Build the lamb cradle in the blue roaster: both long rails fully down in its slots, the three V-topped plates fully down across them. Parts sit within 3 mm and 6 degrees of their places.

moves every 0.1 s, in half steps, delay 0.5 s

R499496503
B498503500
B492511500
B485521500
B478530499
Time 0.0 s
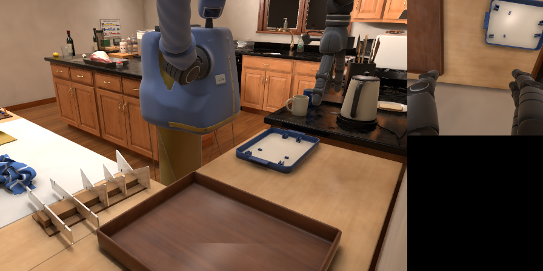C523 R593555451500600500559500581152t500408677i515590678m485590678e483458459

B472538499
B467545499
B464550499
B462551499
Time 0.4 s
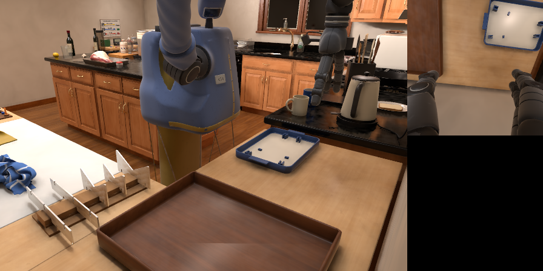C523 R593555453500600501559499581152t500408677i515590678m485590678e483458462

B463550499
R498500501 B465548499
B469542499
B475534500
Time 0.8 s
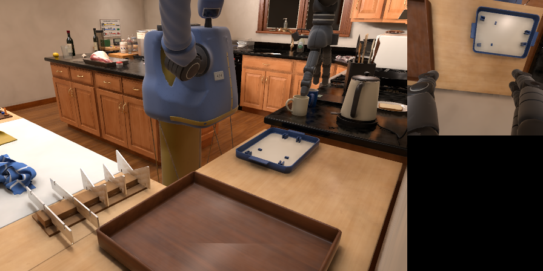C523 R592554476500600500559500581152t500408677i515590678m485590678e482458482

B482525500
B489515499
hold
hold
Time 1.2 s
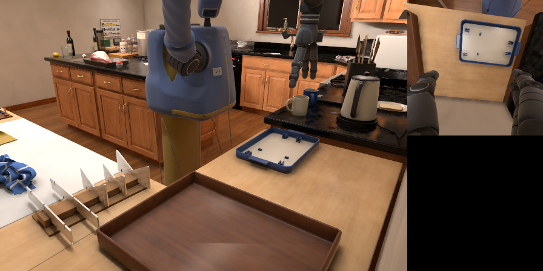C523 R591554502500600500559500581152t500408677i515590678m485590678e481458508

hold
hold
hold
hold
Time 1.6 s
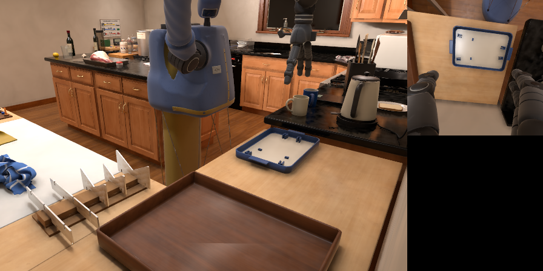C523 R591555513500600500559500581152t500408677i515590678m485590678e481459522

hold
hold
R485498494t500506500i500494500m500494500e488492507
R468496488t500512500i500488500m500488500e470484517
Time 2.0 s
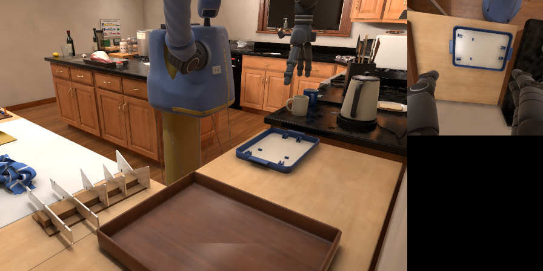C523 R591555513500600501559500581152t500408677i515590678m485590678e481458523

R446494478t500511500i500489500m500489500e450494510
R427496465t500509499i500490499m500490499e436506500
R413498455t500507499i500489499m500489499e426498512
R404498453500502500500t500506500i500489500m500489500e423498514
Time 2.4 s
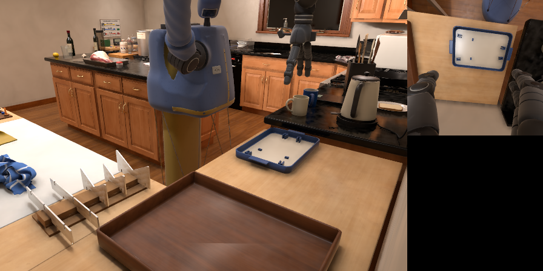C523 R591555513500600501559500581152t500409677i515590678m485590678e481458523

R403496454t500506500i500488500m500488500e424498520
R402496452t500507500i500488500m500488500e429494524
R403496451500502500500t500508500i500488500m500488500e432500522
R402494449t500508500i500488500m500488500e440490532
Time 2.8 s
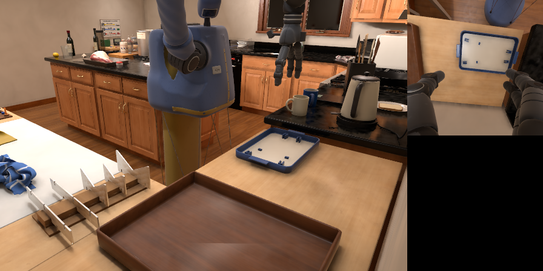C523 R578555506500600501559499581129t500423677i515574678m485574678e471456525

R401496450t500509500i500488500m500488500e445494529
R402494452499502503500t500509500i500488500m500488500e444508518
R402498449t500510500i500488500m500488500e454500524
R402498448499502503500t500510500i500488500m500488500e462486535
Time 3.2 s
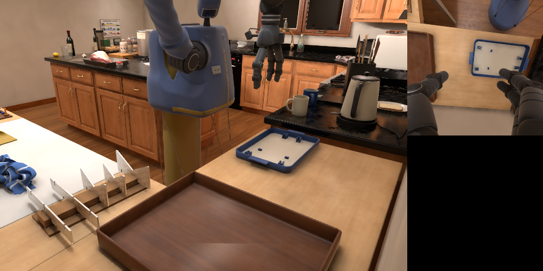C523 R557555495501600501560498580106t500431677i515559678m485559678e453456530

R401494450498504501500t500510500i500488500m500488500e462492531
R402494452t500512500i500488500m500488500
R401496450t500512500i500488500m500488500
R402496448499502503500t500512500i500495500m500495500
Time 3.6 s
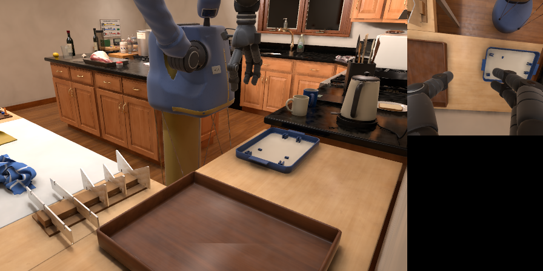C523 R535555483502600502561497579081t500442677i515545678m485545678e438456535

R402496449501502502500t500512500i500495500m500495500e488492519
R402496449t500512500i500496500m500496500e500478528
R402494452498502501500t500501500i500499500m500499500e499486519
R401494450t500507498i500492498m500492498
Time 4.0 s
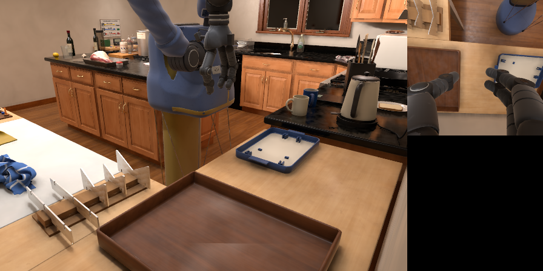C523 R514555472503600503562496578052t500456677i515530678m485530678e428455542

R400498449498502501500t500504500i500499500m500499500
R400502449
R402504449499502503500t500501500i500501500m500501500
R403504451499502503500t500510497i500493498m500493498
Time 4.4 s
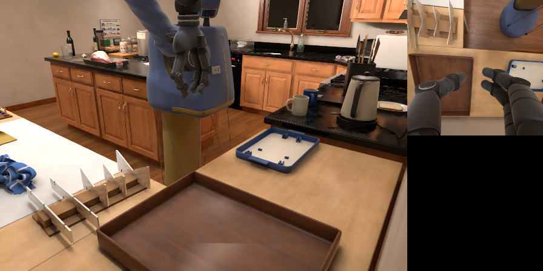C523 R493555460503600504563495578031t500470677i515524678m485524678e423454546

R403506451499502503500t500502500i500501500m500501500
R402510452
R401514450500502500500
R403518451
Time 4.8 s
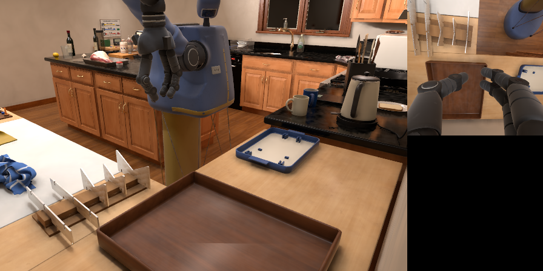C523 R471556448504600504564494577025t500474677i515522678m485522678e420455548

R405526450499502503500
R409530453499502503500
R410534454498502501500
R411542456498502501500
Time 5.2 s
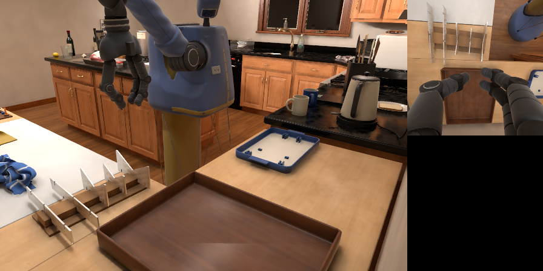C523 R450558437504600505565494576022t500477676i515521677m485521677e420457545

R415554459498502501500
R422564459498502501500
R432574465498502501500
R439582470498502501500
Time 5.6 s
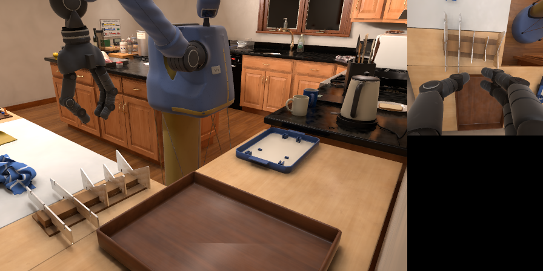C523 R430565425505600506566493575024t500476676i515522678m485522678e422463537

R453592478
R466598485
R482594492
R494580497498502501500
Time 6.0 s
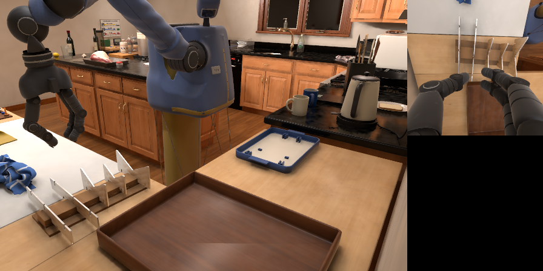C523 R411577416506600506567492574024t500476676i515522678m485522678e422473527

R501558502
R502538503498500501500
R500516504
R500502504
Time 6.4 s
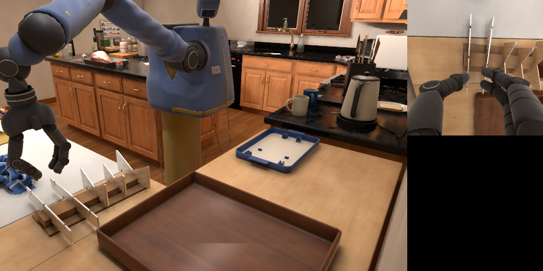C523 R402598411506600506567492574024t500476676i515522678m485522678e418487520

hold
hold
hold
hold
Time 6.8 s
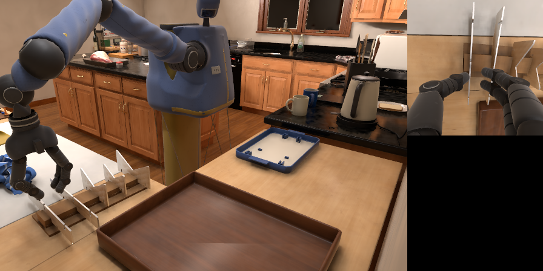C523 R401610410505600506567492573024t500476676i515522678m485522678e414495518

R501494506
hold
R501494506
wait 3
R500496504
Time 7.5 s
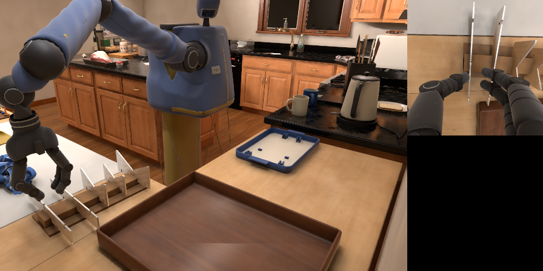C523 R401611410505600506567492573024t500476676i515522678m485522678e414495518

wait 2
R495502498
R489512493t500504500i500497500m500497500
R489530493500502500500t500505500i500496500m500496500
R494544497t500504500i500496500m500496500
R498546501t500503499
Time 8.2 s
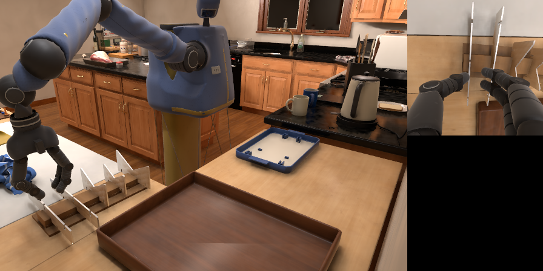C523 R402610411505600506567492573024t500476676i515522678m485522678e413495518

R499540503t500510497i500493498m500493498
R500530504t500503500i500499500m500499500
R500518504t500506498i500495499m500495499
R500506504t500494502i500502501m500502501
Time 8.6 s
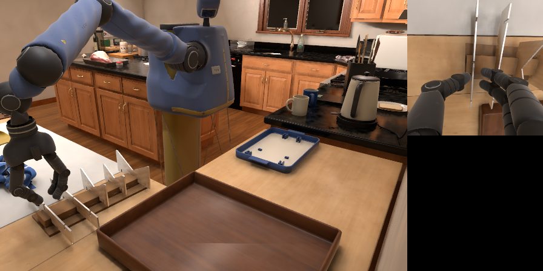C523 R400615409505600506568492573017t500480676i515520678m485520678e414498516

R500500504
hold
Rt500503501i500497501m500497501
Rt500505500
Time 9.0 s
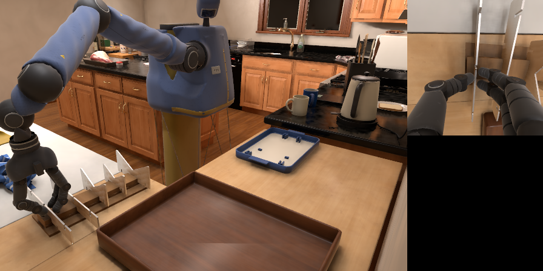C523 R399624408505600506568492573007t500486675i515516677m485516677e412504514

Rt500505500i500495500m500495500
Rt500506500i500494500m500494500
Rt500505500i500494500m500494500
Rt500501500i500499500m500499500
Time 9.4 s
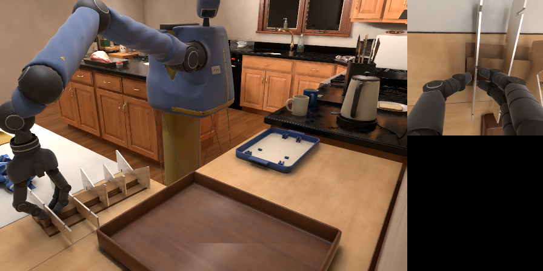C523 R399625409505600506568492573013t500482677i515517678m485517678e412505514

Rt500511495i500492496m500492496
Rt500521488i500484491m500484491
Rt500529483i500478488m500478488
Rt500527484
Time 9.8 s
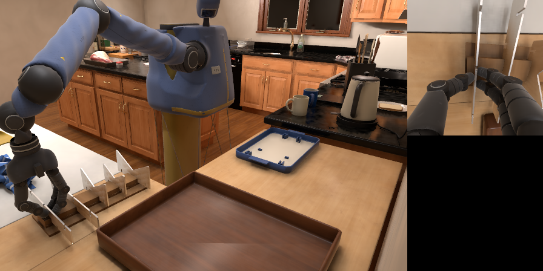C523 R399625408505600506568492573001t500488677i515512679m485511679e412505514

Ri500478489
hold
hold
hold
hold
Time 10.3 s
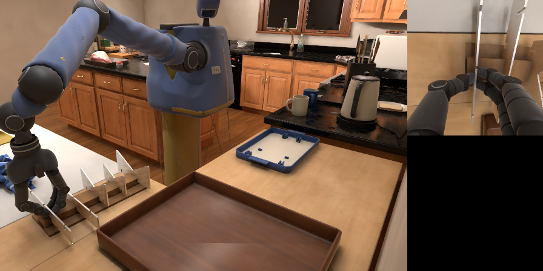C523 R399625408505600506568492573000t500490676i515510678m485510677e412505514

R500492504
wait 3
R500484504
R500472504
R502460503
R503452505
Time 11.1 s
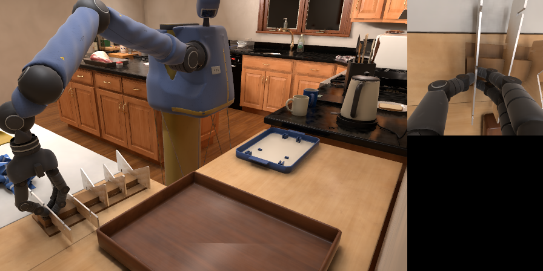C523 R399625409505600506568492573000t500490676i515510678m485510677e412505514

R500434504
R500422504
R500418504
R501426506
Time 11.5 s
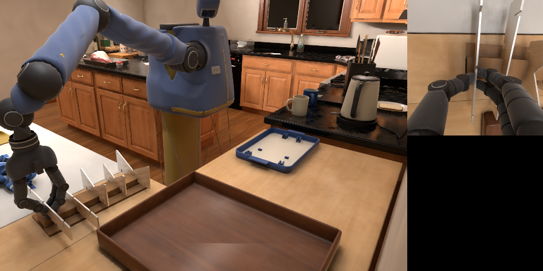C523 R399622409505600506568492573000t500490676i515510678m485510677e412503515

R500442504
R499462503
R499480503
hold
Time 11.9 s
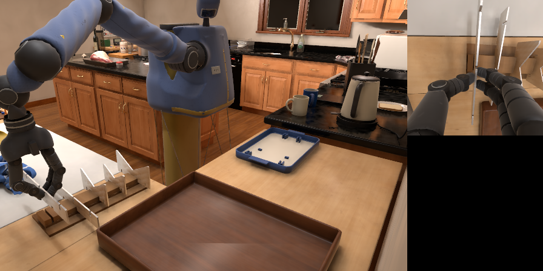C523 R399608409505600505568493573000t500490676i515510678m485510677e415496517

hold
hold
hold
hold
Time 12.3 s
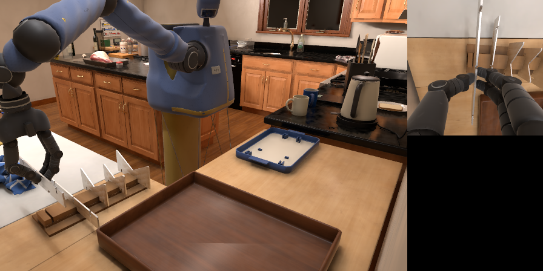C523 R399598408505600505568493573000t500490676i515510678m485510677e419490518

hold
R500496504
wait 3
R514494513
R532494523500502500500
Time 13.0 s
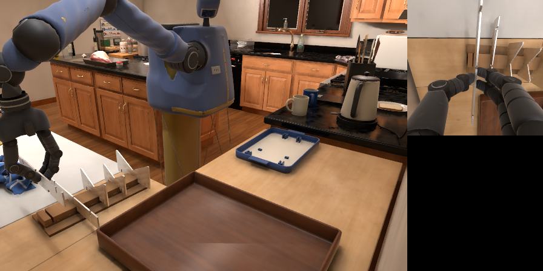C523 R399598409505600505568492573000t500490676i515510678m485510677e419490518

R554492534500504500500
R573492544500506500500
R587494552500510500500
R594494557500516500500
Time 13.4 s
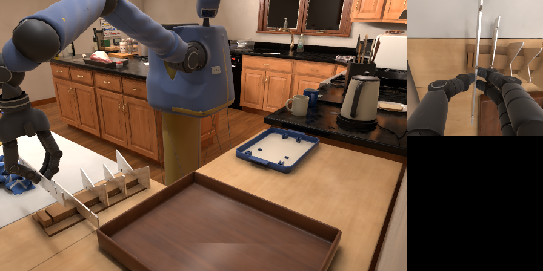C523 R400599409505600506568492573000t500490676i515510678m485510677e419490518

R599494557502520499500
R599494557502522499500
R599496557502522499500
R598496559501522497500
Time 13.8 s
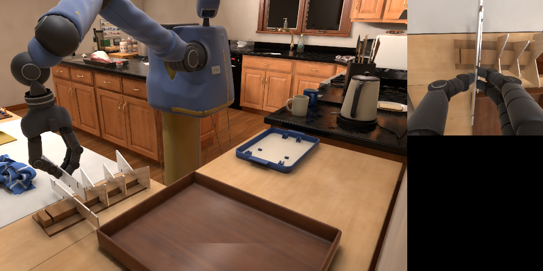C523 R413599416505600505571493570000t500490676i515510678m485510677e413486524

R598494559501522497500
R597494558502522499500
R599496557503522498500
R599496557502522496500e505504493
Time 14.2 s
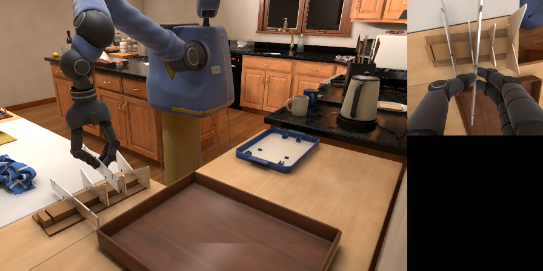C523 R434598428505600504581494559000t500490676i515510678m485510677e405484532

R599496557501522497500e518486495
R598494559502524499500e515496487
R598496559502524499500e509518479
R597498558501522497500e509526474
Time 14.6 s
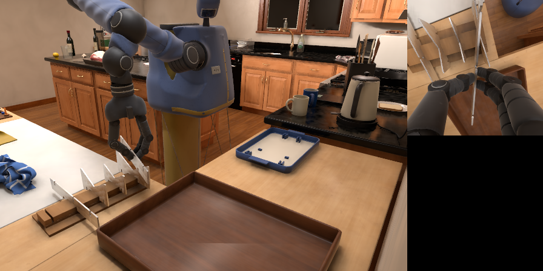C523 R455598440506600502589494544000t500490676i515510678m485510677e400486535

R596498556501522497500e513528470
R596496556502522499500e519526464
R597500558502522499500e527524462
R600500559502522496500e531522462
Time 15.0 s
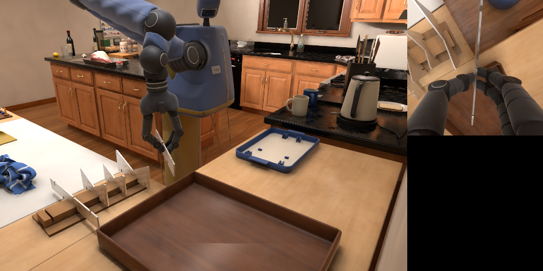C523 R476598452506600501596494528000t500490676i515510678m485510677e401484534

R600500559502522496500e538516462
R597498558501522497500e547506464
R597498558502522499500
R597498558502522499500
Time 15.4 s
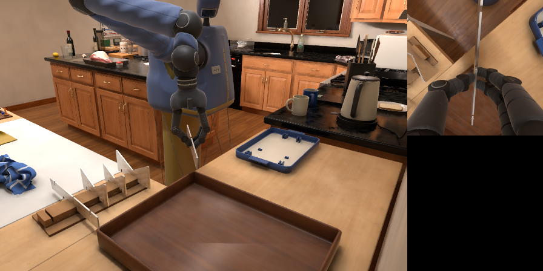C523 R498599464506600500599494511000t500490676i515510678m485510677e404489528

R596500556501522497500
R596498556501522497500
R599498557501522497500
R599498557501522497500
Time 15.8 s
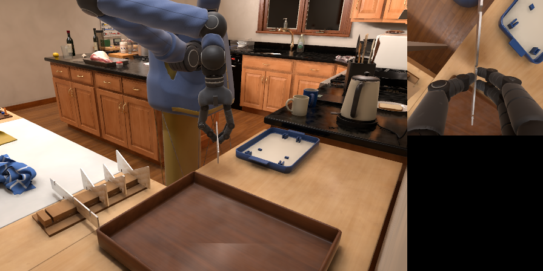C523 R519600476507600499600493494000t500490676i515510678m485510677e414490521

R596498556501522497500
R596498556502522496500
R593498555502520496500
R590498553501520497500e585490488
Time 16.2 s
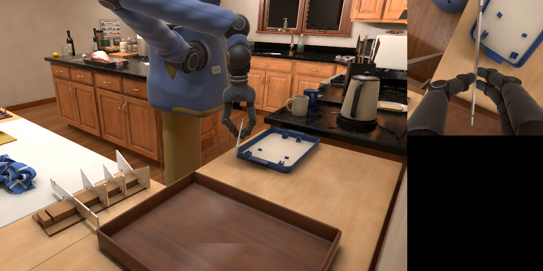C523 R540601488506600498597494477000t500490676i515510678m485510677e431484515

R592500554501518497500e589496487
R595502554501514497500e596494492
R595506554501508497500
R592510554501504497500
